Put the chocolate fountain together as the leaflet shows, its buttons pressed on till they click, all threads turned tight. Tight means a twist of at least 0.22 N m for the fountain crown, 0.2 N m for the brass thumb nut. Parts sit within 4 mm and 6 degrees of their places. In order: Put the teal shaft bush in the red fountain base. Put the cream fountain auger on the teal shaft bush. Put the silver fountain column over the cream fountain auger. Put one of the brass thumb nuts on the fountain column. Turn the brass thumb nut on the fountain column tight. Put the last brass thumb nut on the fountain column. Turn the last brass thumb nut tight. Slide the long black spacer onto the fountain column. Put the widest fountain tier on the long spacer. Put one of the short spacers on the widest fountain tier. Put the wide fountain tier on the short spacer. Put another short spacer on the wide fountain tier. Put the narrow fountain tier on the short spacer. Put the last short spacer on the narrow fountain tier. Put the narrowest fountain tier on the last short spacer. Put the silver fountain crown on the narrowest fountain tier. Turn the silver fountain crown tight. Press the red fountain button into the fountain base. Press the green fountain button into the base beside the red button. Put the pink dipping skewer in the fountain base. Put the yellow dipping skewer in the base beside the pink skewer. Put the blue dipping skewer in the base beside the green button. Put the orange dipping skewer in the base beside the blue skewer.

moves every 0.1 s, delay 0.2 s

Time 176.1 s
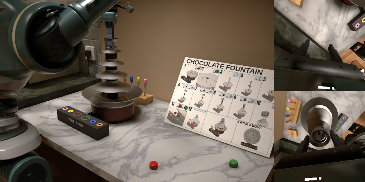C518 R473537521500600500520500402068e501476450 L408567564509600498482500402064e330499557

R500500500500449500500
R500500500500449500500
R500501500499449500500
R500501500499449500500e503507502
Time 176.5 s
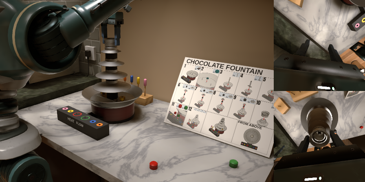C518 R474537521500600500578500437068e504480451 L408567564509600498482500402064e330499557

R500500500500449500500
R500500500500449500500
R500500500500449500500
R500500500500449501500
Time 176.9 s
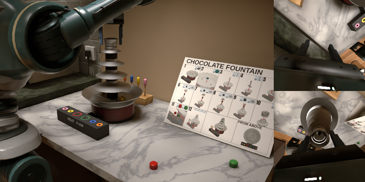C518 R474537521500600500598500520068e506485453 L408567564509600498482500402064e330499557

R500500500499449500500
R500500500499449500500
R500500500500449500500e502506501
R500500500500449501500
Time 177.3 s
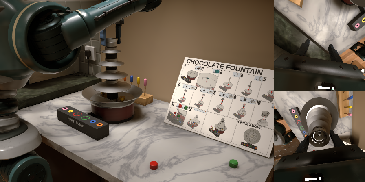C518 R474537521500600499556500583068e507490454 L408567564509600498482500402064e330499557

R500500500500449500500
R500501500500449500500
R500500500499449500500
R500500500499449500500
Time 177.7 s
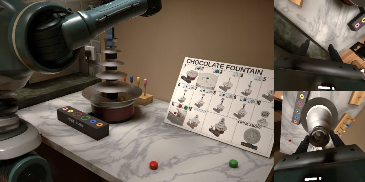C518 R474537521500600500481500598068e508493454 L408567564509600498482500402064e330499557

R500500500500449500500e501504501
R500500500500449500500
R500500500499449500500
R500500500499448500500
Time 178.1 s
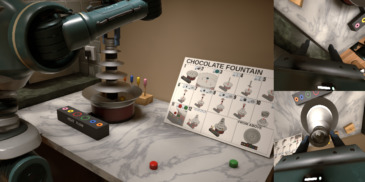C518 R474537521500600500417500557068e509496455 L408566564509600498482500402064e330499557

R500500500500452501500
R500500500500471500500
R500500500500490500500
hold
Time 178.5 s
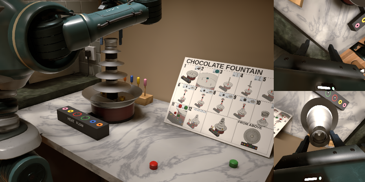C518 R474537521500600500400500496068e509499456 L408567564509600498481500402064e330499557

hold
R500500500500501500488
hold
hold
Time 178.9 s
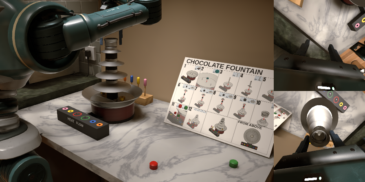C518 R474537521500600500400500494068e509499456 L408567564509600498482500402064e330499557

hold
R501500500500503500500
R501500500500521500497
R501500500500541499500
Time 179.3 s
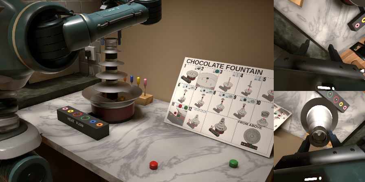C518 R473537521500600500400500496059e509499456 L408567564509600498482500402064e330499557

R501500500500550499500e498490498
R500500500500552500500
R500500500500552500500
R500500500500551500500
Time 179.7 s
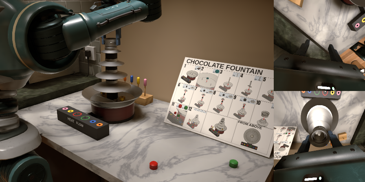C518 R474537521500600500421500561059e509496455 L408567564509600498481500402064e330499557

R500500500501551499500
R500500500501552499500
R500500500501551500500e498490497
R500500500501551500500
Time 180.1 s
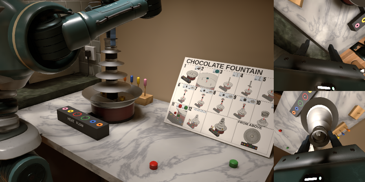C518 R474537521501600500487500599058e508493455 L408567564509600498482500402064e330499557

R500500500501551500500
R500500500500551500500
R500500500501551500500
R500500500501551499500
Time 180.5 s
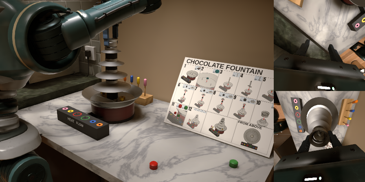C518 R474537520500600499561501579058e507490454 L408567564509600498482500402064e330499557

R500500500500552500500e496488497
R500500500500552500500
R500499500500552499500
R500499500500551499500
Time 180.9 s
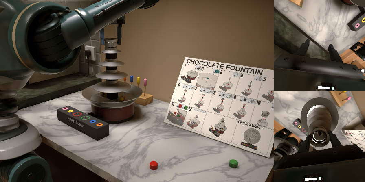C518 R474537520499600500597501523058e506486453 L408567564509600498482500402064e330500557

R500499500500551499500
R500499500501551499500
R500499500501551500500e494487497
R500499500500552500500
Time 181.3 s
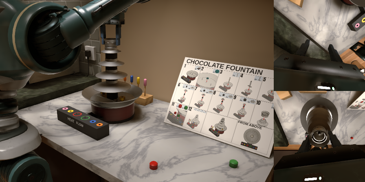C518 R474537520500600500580500440058e504481451 L408567564509600498482500402064e330500557

R500499500500552500500
R500499500500551500500
R500499500500551500500
R500499500500551499500
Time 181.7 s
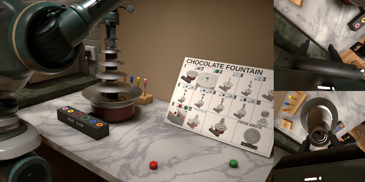C518 R474537521500600500523500403058e502477451 L408567564509600498482500402064e330500557

R500499500500551499500e489485498
R500499500500547500500
R500499500500529500500
R500499500500510500500
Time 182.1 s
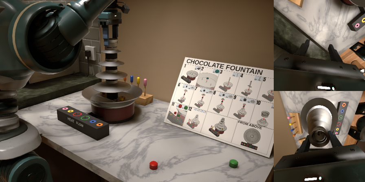C518 R474537521500600500441500419058e497471450 L408566564509600498482500402064e330499557

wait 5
R500498500
hold
hold
R500498500501500500510
hold
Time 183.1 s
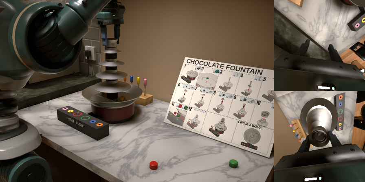C518 R474537521500600500434500424058e497470450 L408567564509600498482500402064e330499557

hold
hold
R500502500
hold
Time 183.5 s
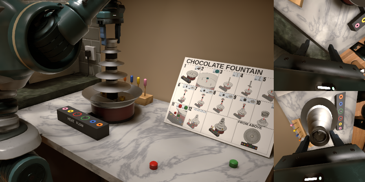C518 R474536521500600501434500425068e497470449 L408567564509600498482500402064e330499557

R500502500499488500500
R500501500499468500500
R500500500500454500500
R500500500500449500500
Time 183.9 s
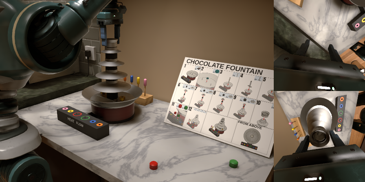C518 R474537521500600500453500411068e498472450 L408567564509600498482500402064e330499557

R500500500500448500500
R500500500500449500500
R500500500500449500500
R500500500500449500500e505508501
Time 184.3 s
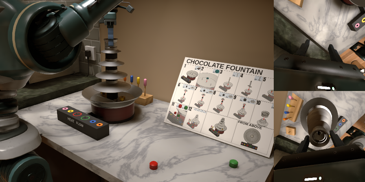C518 R473537521500600500529500404068e502478451 L408567564509600498482500402064e330499557

R501500499500449500500
R500501500500449500500
R500501500499449500500
R500500500499449500500
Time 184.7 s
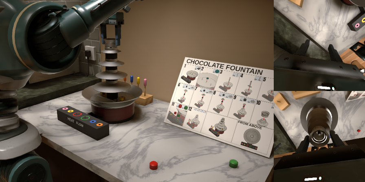C518 R474537520500600500588500453068e505482451 L408567564509600498482500402064e330499557

R500500500500449501500
R500500500500449501500
R500500500500448500500e502507502
R500500500500449500500
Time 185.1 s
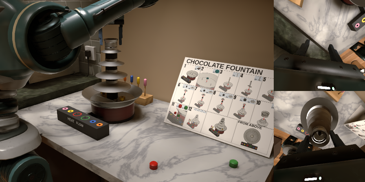C518 R474537520500600500596500529068e507487453 L408567564509600498482500402064e330499557

R500500500499449500500
R501500500500449500500
R500500500500449500500
R500500500500449500500
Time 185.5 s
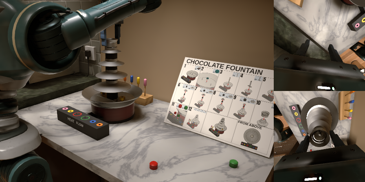C518 R474537520500600500547500588068e508491454 L408567564509600498482500402064e330499557

R500500500499449500500e501505502
R500500500499448500500
R500501500500448500500
R500501500500449500500
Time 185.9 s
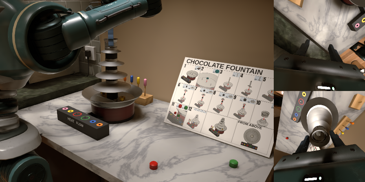C518 R474537520500600500481500598068e508493454 L408566564509600498482500402064e330499557

R500500500499449500500
R500500500499449500500
R500500500499448500500
R500500500500449501500e500502501
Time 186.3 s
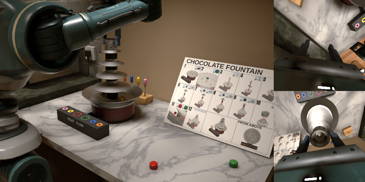C518 R474537520501600500412500548068e509497456 L408567564509600498482500402064e330499557

R500500500500461501500
R500499500500481500500
hold
hold
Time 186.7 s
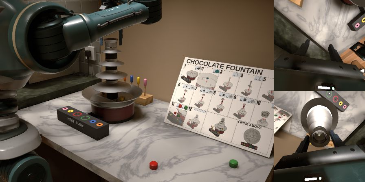C518 R474537520500600500400500495068e509498456 L408567564509600498481500402064e330499557

hold
hold
hold
R500501500
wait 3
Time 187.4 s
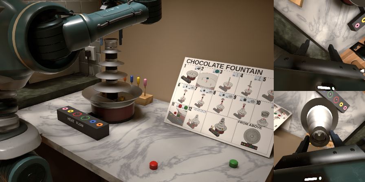C518 R474537520500600500400500494068e509498456 L408567564509600498482500402064e330499557

R500500500500500500488
hold
hold
hold
R500500500500512500500
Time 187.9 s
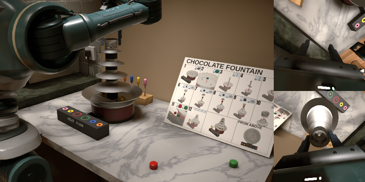C518 R474537520500600500400500494060e509498456 L408567564509600498482500402064e330499557

R500500500500532500496
R500500500500546500500
R501500500500551499500
R501500500500552499500
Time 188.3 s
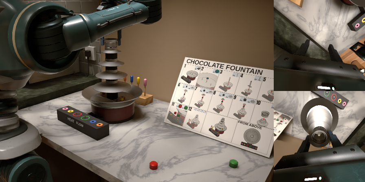C518 R473537520500600500403500526059e509497455 L408567564509600498482500402064e330499557

R501500500500552499500
R501500500500551499500
R501500500500551499500e498490497
R501500500500551500500
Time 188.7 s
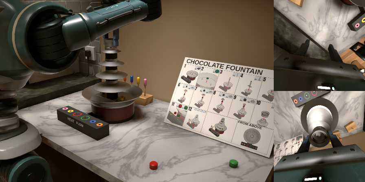C518 R473537520500600500442500581059e509496455 L408567564509600498482500402064e330499557

R501500500500551500500
R501499500500551499500
R501499500500552499500
R500499500500552500500e498489496
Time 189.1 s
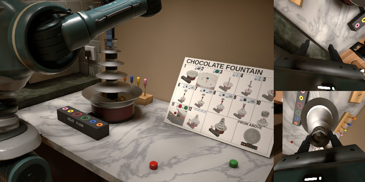C518 R473537521500600500525500597059e508492454 L408567564509600498482500402064e330500557

R500499500501551500500
R500499500501551499500
R500499500500552499500
R500499500500552499500
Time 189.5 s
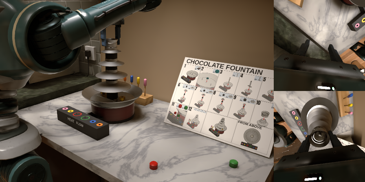C518 R473537521499600500586501551059e507488453 L408566564509600498482500402064e330499557

R500499500501551499500
R500499500501551499500e495487496
R500499500500551500500
R500499500500551500500
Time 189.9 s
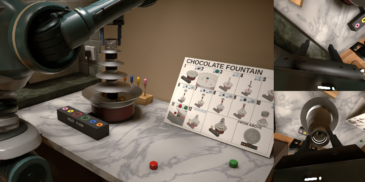C518 R474537521500600500597500475059e505483452 L409567564509600498481500402064e330499557

R500499500500552500500
R500499500500551500500
R500499500500552500500e492486498
R500499500500551499500
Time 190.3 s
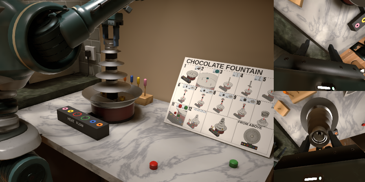C518 R474537521499600500551500414059e503479451 L408567564509600498481500402064e330500557

R500498500500551499500
R500498500500551500500
R500498500500551500500
R500498500500540500500
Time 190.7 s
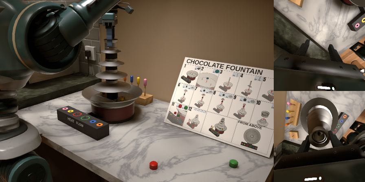C518 R474538521500600500475500403059e500473450 L409567564509600498482500402064e330499557

R500498500500519500500
hold
hold
R500498500500500500500
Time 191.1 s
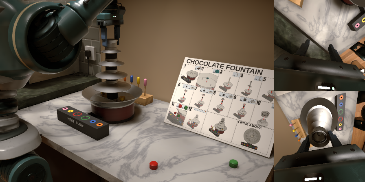C518 R474538521500600500435500424059e498471450 L408567564509600498482500402064e330499557

hold
R500498500500500500510
R500498500500500500509
hold
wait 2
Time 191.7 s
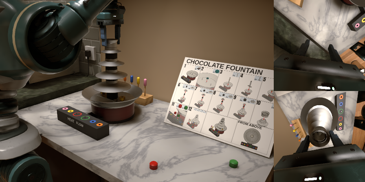C518 R474537521500600500435500424068e498471450 L408566564509600498482500402064e330499557

R500502500
R499502500500488500500
R499501500500467500500
R500500499500453500500
R501500500500449500500
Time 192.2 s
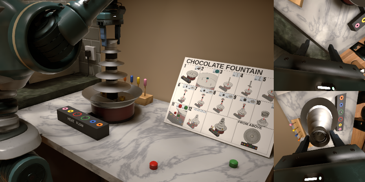C518 R473537521500600500447500415068e499473450 L408567564509600498482500402064e330499557

R501500500500448500500
R500500500500448500500e506509502
R500500500499447500500
R500500500499447500500
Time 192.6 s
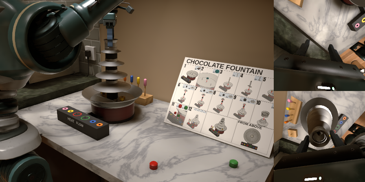C518 R474537520500600500521500402068e503478451 L408567564509600498482500402064e330499557

R500501500500448500500
R500501500500448500500
R500500500500448500500
R500500500500448501500
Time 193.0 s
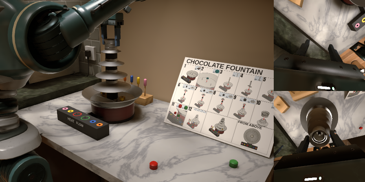C518 R474538520500600500585500448068e505483452 L408567564509600498482500402064e330499557

R500500500500448500500e503507501
R501500500500448500500
R500500500499460500500
R500500500499481500500
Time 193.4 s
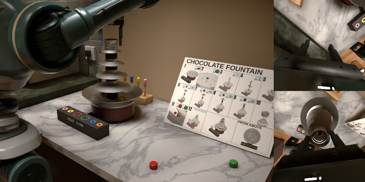C518 R474537520500600500597500524068e507487453 L409567564509600498482500402064e330499557

hold
hold
hold
R500500500501500500487
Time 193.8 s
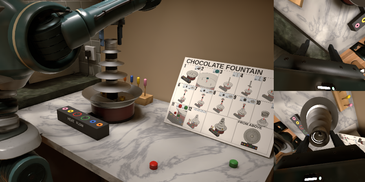C518 R474537520500600499587500549068e507488453 L408567564509600498482500402064e330499557

hold
hold
hold
R500500500500513500500
R500500500500534500500
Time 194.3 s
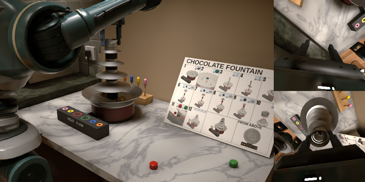C518 R474537520500600500587500549059e507488453 L408567564509600498482500402064e330499557

R500500500500549500500
R500500500500554500500e495488497
R500500500500554500500
R500500500500553500500
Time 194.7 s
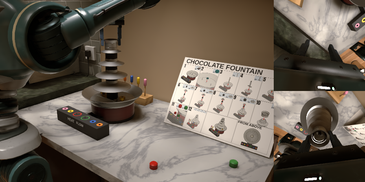C518 R474537520500600500600500497059e506485452 L408567564509600498482500402064e330499557

R500499500500553500500
R500499500500554500500
R500499500500554500500
R500499500500554499500e492485497
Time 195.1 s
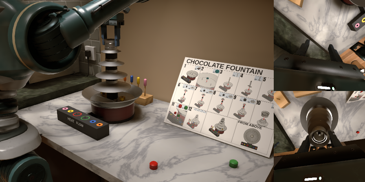C518 R473538520500600500573500432059e504482451 L408567564509600498482500402064e330500557

R500499500500554499500
R500499500500554499500
R500499500501542500500
R500499500501521500500
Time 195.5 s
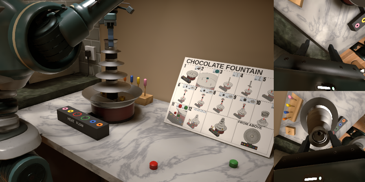C518 R474538521500600500501500400059e501476451 L408566564509600498482500402064e330499557

R500499500500506500500
hold
hold
R500499500500501500513
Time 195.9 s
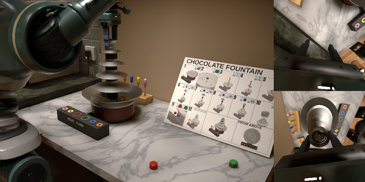C518 R474538521500600500464500407059e500474450 L409567564509600498482500402064e330499557

hold
hold
hold
hold
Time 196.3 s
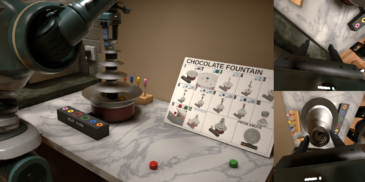C518 R474537521500600500463500407072e500474450 L408567564509600498482500402064e330499557

hold
R500492499
R500479499
R505472491
R513474478
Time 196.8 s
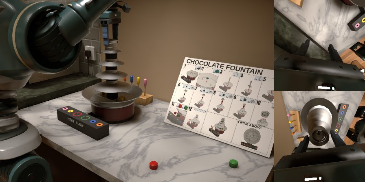C518 R474533520500600500463500407072e499472449 L409567564509600498482500402064e330499557

R520482465499499499500
R523495458
R523507456499499498500e518501457
R520517457499498498500e517506458
